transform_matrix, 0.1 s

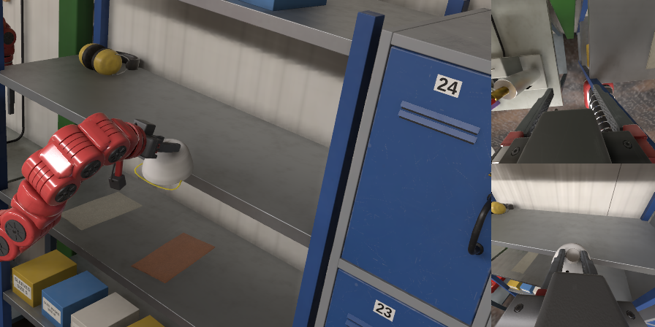R 442 -556 500, 91 22 -35, 20 -98 -9, 31. L 622 355 236, 0 0 -100, 0 -100 0, 80. Camera -446 -1409 1057, 73 53 -43, 63 -76 13
right matrix: 0.365 0.199 0.909 0.442 -0.008 -0.976 0.217 -0.556 0.931 -0.086 -0.355 0.500; gripper: 0.031
left matrix: 1.000 0.000 -0.002 0.622 0.000 -1.000 0.000 0.355 -0.002 0.000 -1.000 0.236; gripper: 0.080

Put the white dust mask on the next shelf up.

right matrix: 0.347 0.192 0.918 0.503 0.030 -0.981 0.194 -0.524 0.937 -0.039 -0.346 0.533
left matrix: 1.000 -0.001 -0.001 0.622 -0.001 -1.000 0.000 0.355 -0.001 0.000 -1.000 0.236
